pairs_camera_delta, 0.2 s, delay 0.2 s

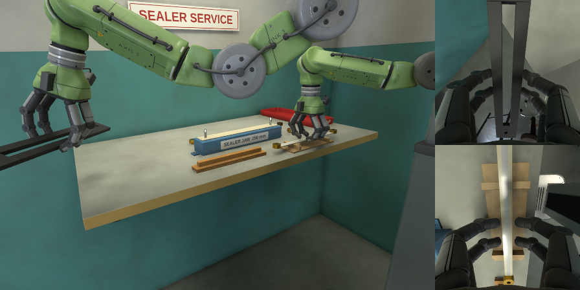R 309 -20 867, 4 95 32, 51 25 -82, 21, tips 18 -18 131, 18 19 131, -18 19 131, -18 -19 131. L -327 -14 511, -31 91 29, 94 33 -5, 46, tips 19 30 146, 18 -31 146, -18 -31 146, -18 30 146. Base. Camera 288, -4 -95 -32

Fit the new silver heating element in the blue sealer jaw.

R: position x=+1 y=+4 z=+2 rotation rx=+0.0 ry=-0.1 rz=+0.3 grip=-10 thumb thumb_x=+0 thumb_y=+5 thumb_z=+0 index index_x=+0 index_y=-4 index_z=-1 middle middle_x=+0 middle_y=-9 middle_z=+0 ring ring_x=+0 ring_y=+3 ring_z=-1 | L: position x=+1 y=-1 z=+0 grip=-15 thumb thumb_x=+0 thumb_y=-23 thumb_z=-7 index index_x=+0 index_y=+34 index_z=-13 middle middle_x=+0 middle_y=+34 middle_z=-12 ring ring_x=+0 ring_y=-33 ring_z=-11 | base forward=+0 left=+0 turn_left=+0.0
